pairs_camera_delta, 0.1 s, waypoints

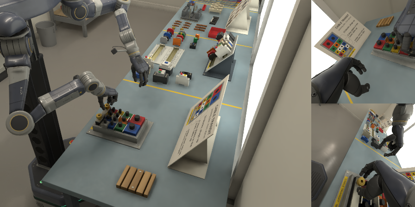R -238 6 1349, -5 78 63, 52 -52 68, 33, tips 13 22 124, 25 70 126, 6 71 125, -10 40 62, -22 40 55. L -89 -112 1440, -5 78 63, -65 -50 57, 36, tips 14 -22 124, 24 -72 126, 6 -72 126, -10 -40 66, -21 -39 59. Base. Camera 960, 5 -77 -63

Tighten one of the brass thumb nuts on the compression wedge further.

R: position x=-4 y=-7 z=-18 rotation rx=+0.4 ry=-5.5 rz=-4.5 grip=-1 thumb thumb_x=+1 thumb_y=+1 thumb_z=+0 index index_x=+0 index_y=+0 index_z=+0 middle middle_x=+0 middle_y=+0 middle_z=+0 ring ring_x=+0 ring_y=+0 ring_z=+4 little little_x=+0 little_y=-1 little_z=+5 | L: position x=+0 y=+0 z=+0 rotation rx=+0.4 ry=-0.6 rz=-0.5 grip=+1 thumb thumb_x=+0 thumb_y=+0 thumb_z=+0 index index_x=+0 index_y=+0 index_z=+0 middle middle_x=+0 middle_y=+0 middle_z=+0 ring ring_x=+0 ring_y=+0 ring_z=-1 little little_x=+0 little_y=+0 little_z=-1 | base forward=+0 left=+0 turn_left=+0.0
